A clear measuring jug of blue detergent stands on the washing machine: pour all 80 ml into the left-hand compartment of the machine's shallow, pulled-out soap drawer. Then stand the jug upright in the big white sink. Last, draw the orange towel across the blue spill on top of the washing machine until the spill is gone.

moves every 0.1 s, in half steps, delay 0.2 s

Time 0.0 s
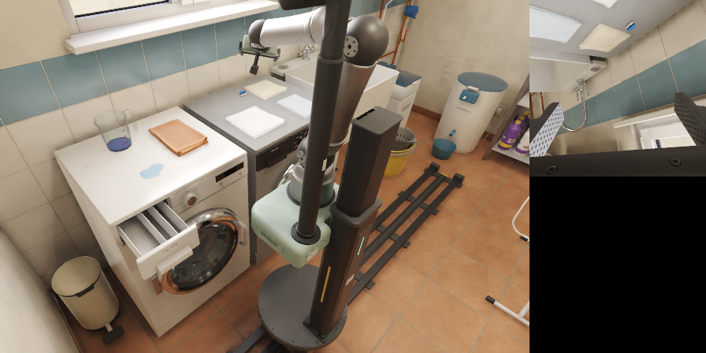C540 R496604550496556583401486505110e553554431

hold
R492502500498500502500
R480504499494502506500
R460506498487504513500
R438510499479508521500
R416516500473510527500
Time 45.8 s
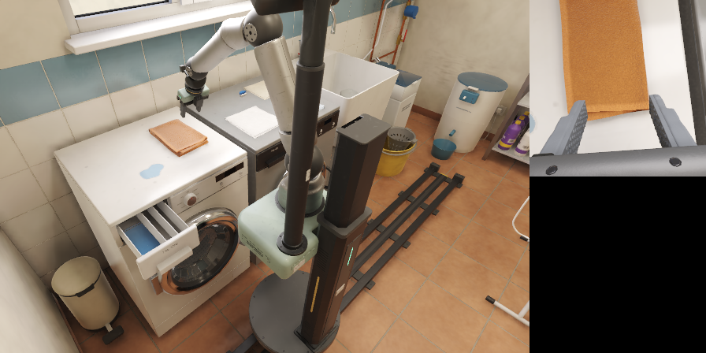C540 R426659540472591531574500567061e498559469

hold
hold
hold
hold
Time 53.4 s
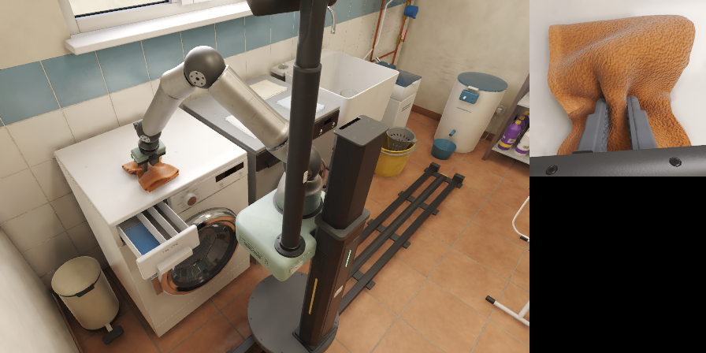C540 R390693495471590531573500568017e464576447

R471506475
R473506475
R473506477
R475506479
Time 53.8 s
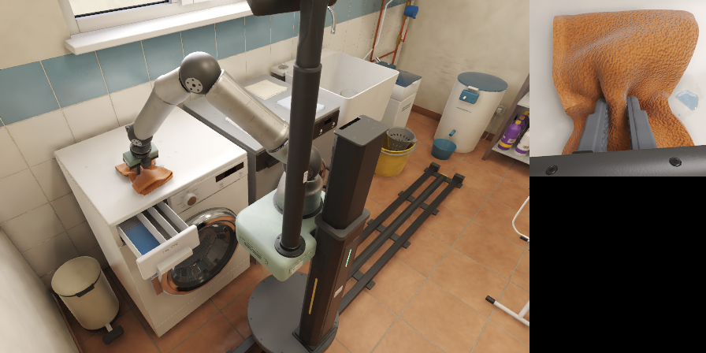C540 R384693490471590532573500568017e461579443

R479506481
R500506496
R525506515
R541506528
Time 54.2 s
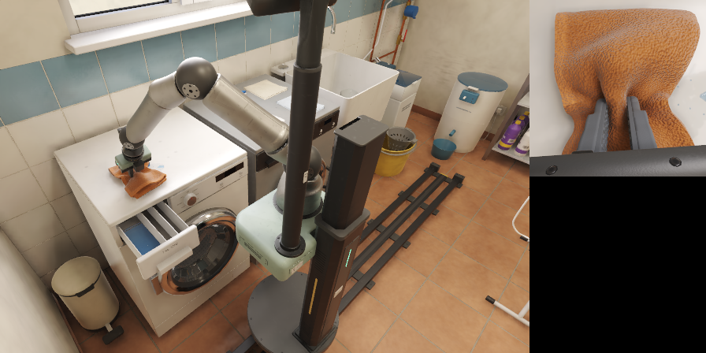C540 R380693487471590532573500569017e460580441

R545506532
R545504534
R547504534
R547504534
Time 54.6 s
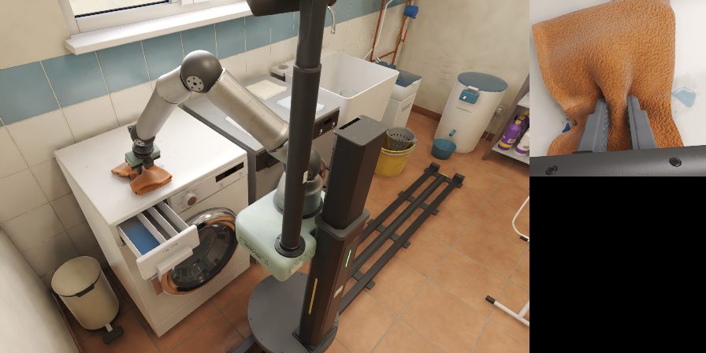C540 R389693493470590531573500569017e463576445

R545504534
R545506534
R545504532
R543504530
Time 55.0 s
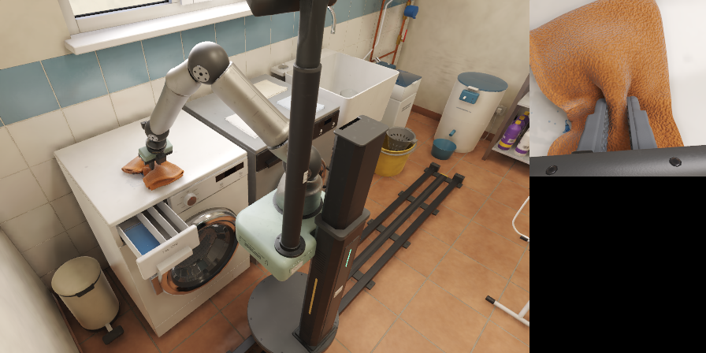C540 R397693499470590531573500569017e466574449

R537504528
R510504510
R471504483
R447504466
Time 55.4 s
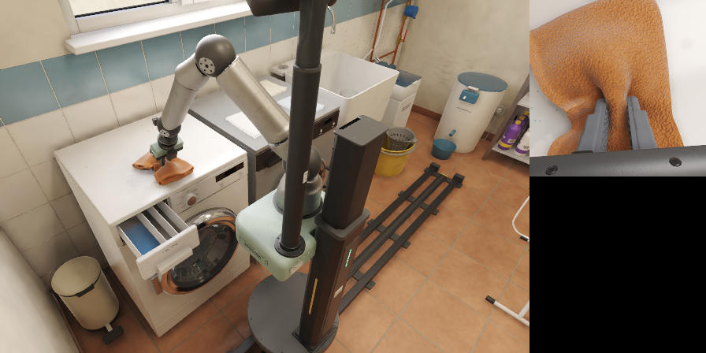C540 R404693504470590531573500569017e470571454

R440504461
R440504461
R440504461
R440504461
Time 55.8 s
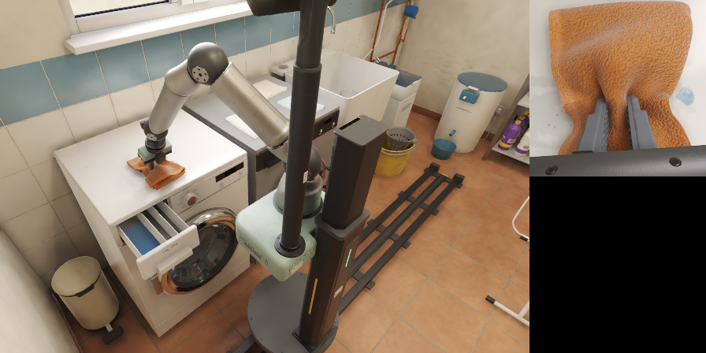C540 R394693498471590531573500568017e466574449

R440504461
R451504472
R468504489
R497504516
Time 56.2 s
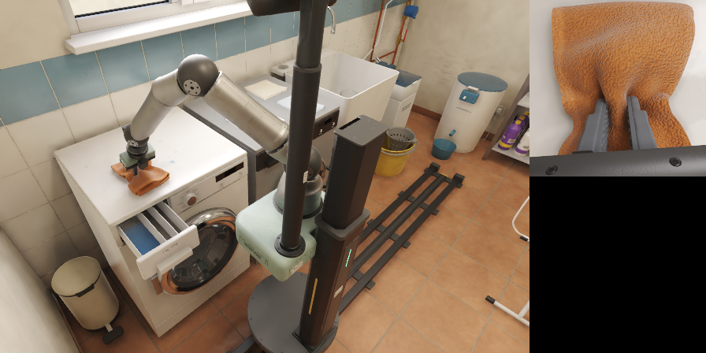C540 R380693489471590532573499568017e459581443

R526504539
R544504552
R548504556
R550504556
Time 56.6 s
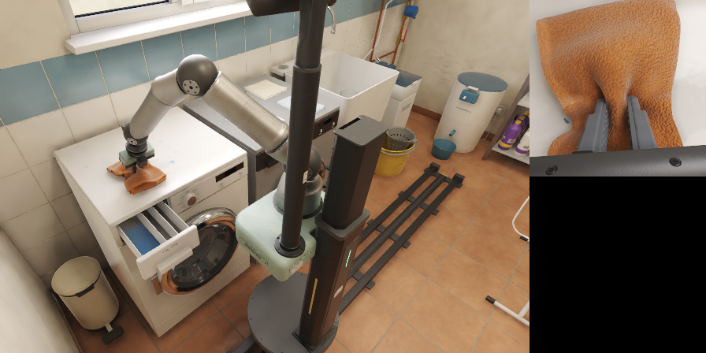C540 R382693494470590531573500569017e459580446

R551504558
R549504560
R547504562
R543504570
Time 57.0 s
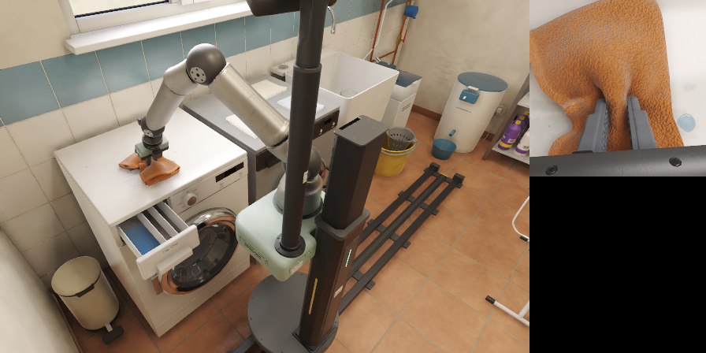C540 R394693507470590531573500569017e465576456

R539504576
R532504585
R526504591
R520504595
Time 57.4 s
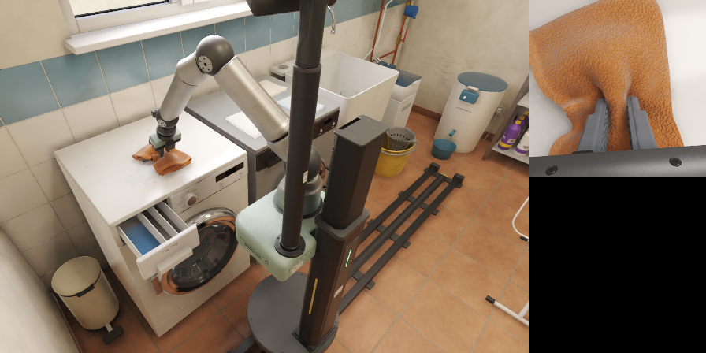C540 R401693523470590531573500569017e469575468

R516504599
R514504597500500500500
R514504589
R513504570
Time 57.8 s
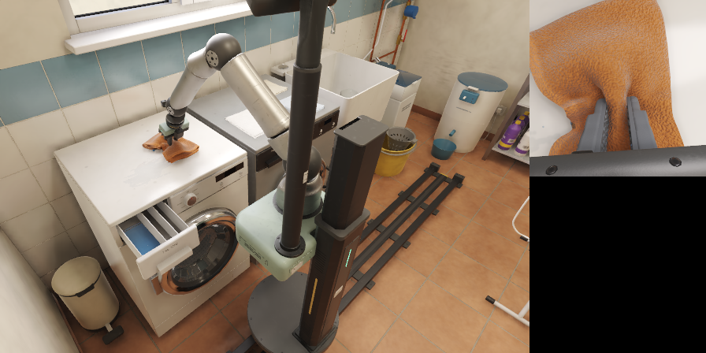C540 R405693544470590531573500569017e473579483

R508504548
R505504526
R503504512
hold
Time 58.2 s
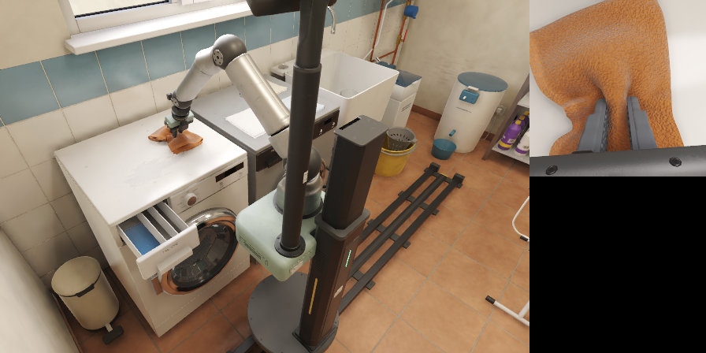C540 R406693554470590531573500569017e475582490

hold
hold
R502502504500500498528
R502496502
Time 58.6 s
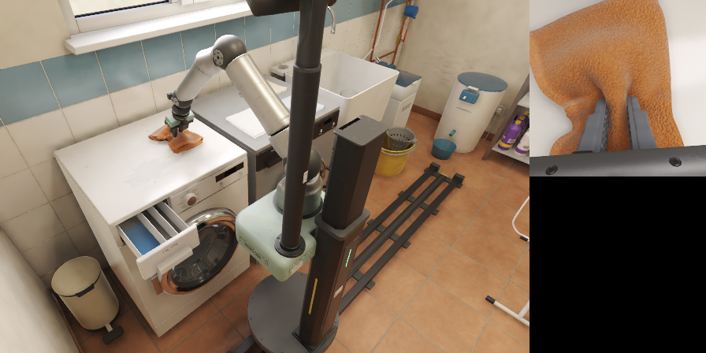C540 R406693555470590531573500569017e475582491

R506486500
R510474492
R517452479500498500500
R525432465500496500509
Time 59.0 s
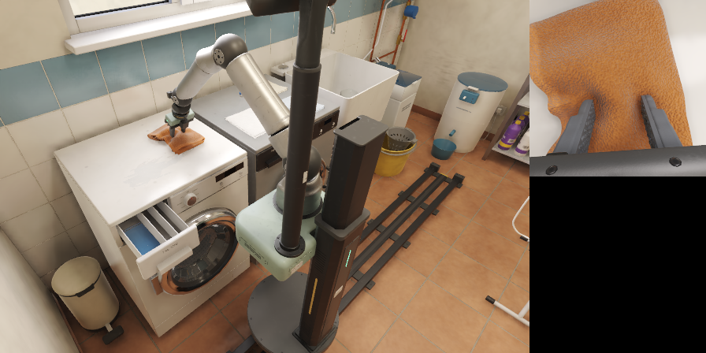C540 R407690554471591531573500569045e477580490

R532428445498490498500
R535438428498484496508
R537444418498480496500
R536450412496478496509
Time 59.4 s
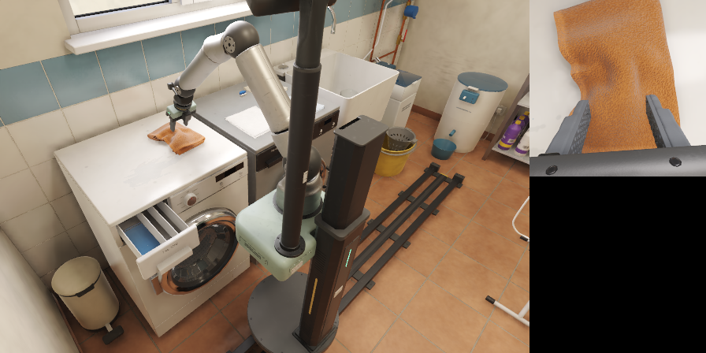C540 R413677545470591529569500573062e485571483

R538452412496478496500
R538452410498478494509
R538452408498478494500
R536454412496478496507
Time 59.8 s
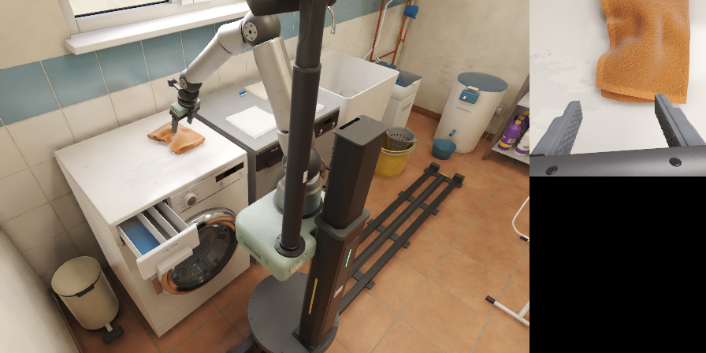C540 R421666525468592522556499583080e498560472

R535456418496480496500
R531460425496482496503
R524472445498486496500
R515482467498492498500
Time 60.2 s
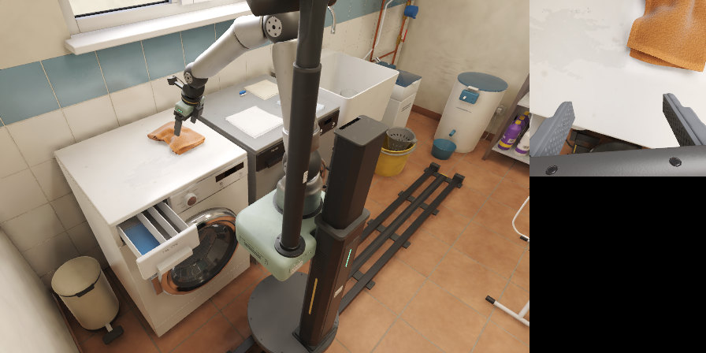C540 R429655506468593516542499591090e512553459

R505492486498496498500
R500498496
hold
hold
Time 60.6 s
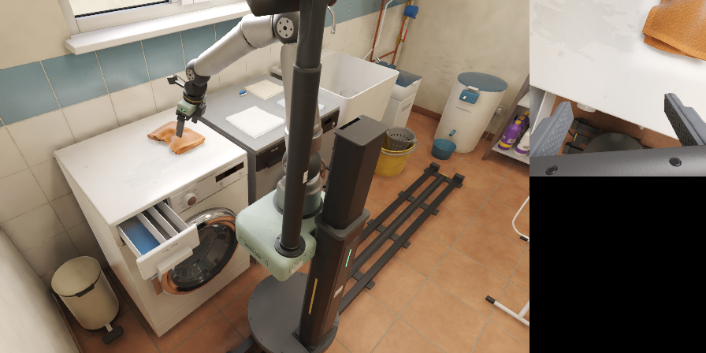C540 R432652500469594513537499593090e518551453

hold
R500500500
hold
hold
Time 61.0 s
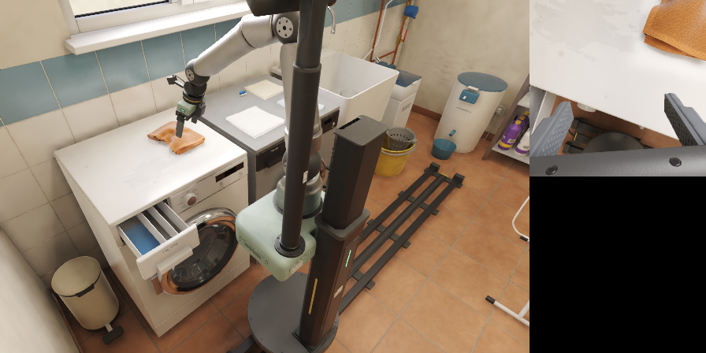C540 R432652500469594513537500593090e517551453

hold
hold
hold
hold
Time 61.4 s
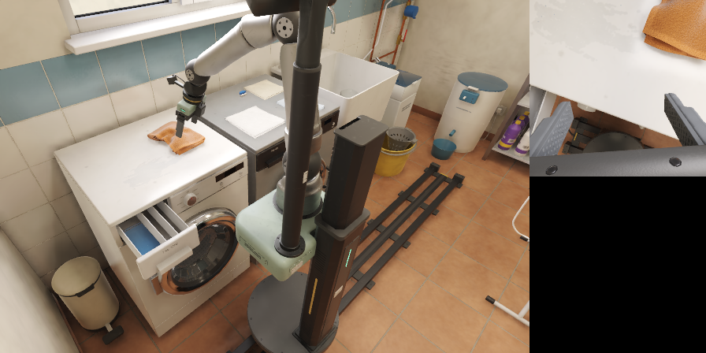C540 R432652500469594513537500593090e517551453

hold
hold
hold
hold
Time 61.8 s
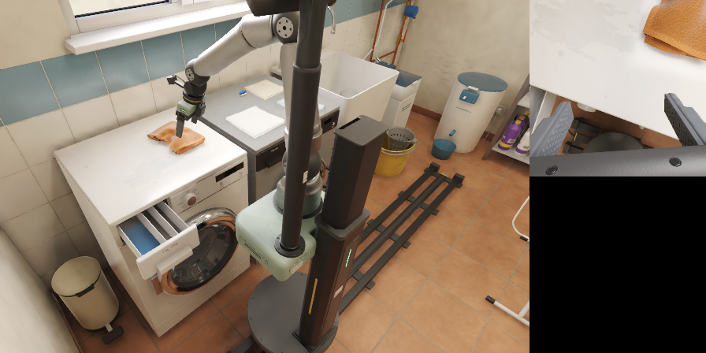C540 R432652500469594513537500593090e517551453

hold
hold
hold
hold
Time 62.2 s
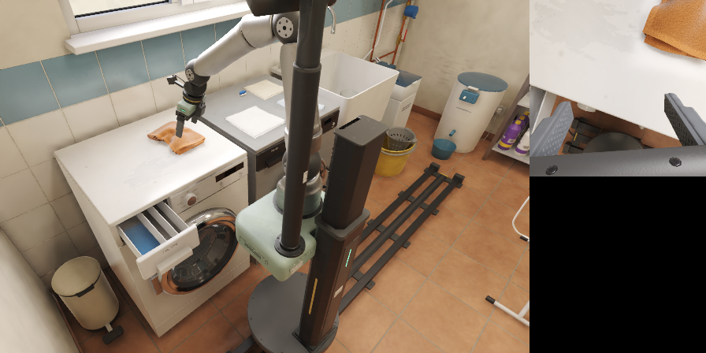C540 R432652500469594513537500593090e517551453

done
